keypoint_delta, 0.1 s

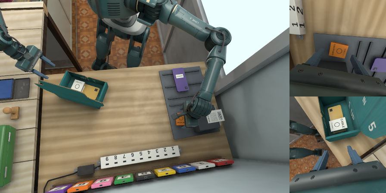R -408 733 362, 46 88 -13, -27 0 -96, 60. L 263 766 146, 0 100 -1, -2 1 100, 85. Base. Camera 836, 8 95 31, 100 -9 0

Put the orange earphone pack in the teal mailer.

R500500500 L502513502501500501500500501 B500500500
